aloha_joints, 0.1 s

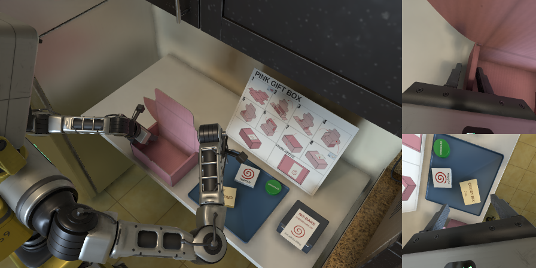R joints 55 45 -53 98 55 -105 98, 483 -280 967, 11 -18 -98, -86 -51 0, 96. L joints 30 22 -57 98 8 -76 57, 494 92 835, 57 0 -82, 0 -100 0, 34. Torso joints 477. Base. Camera 42 -587 1904, 44 40 -80, 67 -75 0
[0.524, 0.392, -0.988, 1.702, 0.145, -1.330, 0.999, 0.31, 0.958, 0.779, -0.918, 1.706, 0.956, -1.835, 1.717, 0.87, 0.477, 0.000, 0.000, 0.000]

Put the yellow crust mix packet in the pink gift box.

[0.517, 0.407, -0.982, 1.766, 0.145, -1.376, 1.004, 0.31, 0.957, 0.777, -0.920, 1.709, 0.951, -1.834, 1.718, 0.87, 0.477, 0.000, 0.000, 0.000]
